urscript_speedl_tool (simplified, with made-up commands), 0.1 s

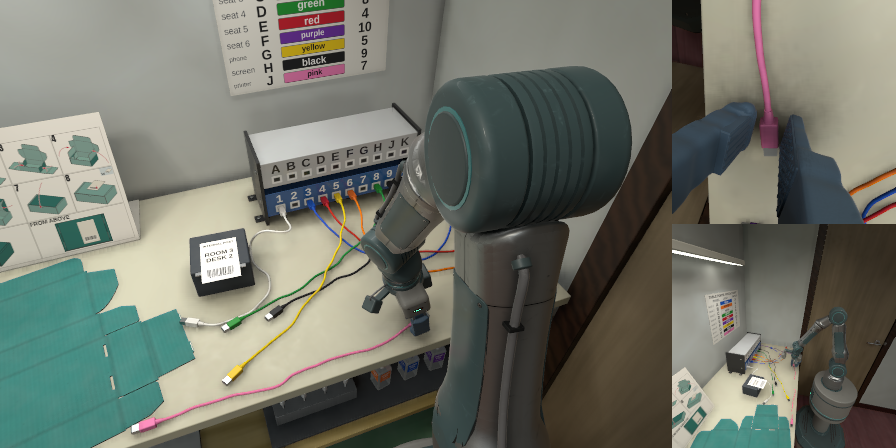R 138 708 524, 24 96 16, -29 -8 95, 24. Base. Camera 724, -1 67 75, 100 2 0

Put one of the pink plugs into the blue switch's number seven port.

speedl(in_tool([0.000, -0.003, 0.000, -0.26, -0.01, 0.08]), a=5)
rq_move(219)
set_base([0.000, 0.000, 0.00])
